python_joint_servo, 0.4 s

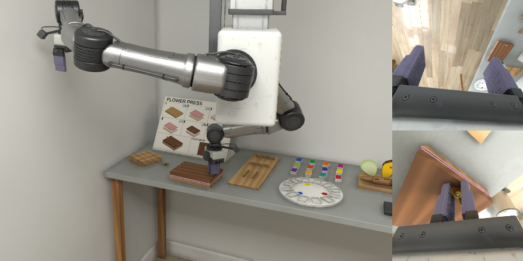R joints -46 23 9 125 22 -79 -23, 127 -359 57, 0 0 -100, -49 87 0, 14. L joints 99 7 -79 67 -86 101 45, 595 -18 560, 4 -6 -100, -27 -96 5, 94. Torso joints 681. Base. Camera -1 1304 774, 12 -95 -30, -99 -13 1
right.servo_j([-0.805, 0.394, 0.148, 2.181, 0.389, -1.387, -0.407])
right.gripper.move(0.014)
left.servo_j([1.736, 0.130, -1.376, 1.168, -1.503, 1.760, 0.785])
left.gripper.move(0.094)
torso.move(0.681)
base.move(0.000, 0.000, 0.000)

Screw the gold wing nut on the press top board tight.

right.servo_j([-0.814, 0.487, 0.092, 2.180, 0.408, -1.350, -0.525])
right.gripper.move(0.043)
left.servo_j([1.736, 0.127, -1.376, 1.165, -1.503, 1.759, 0.785])
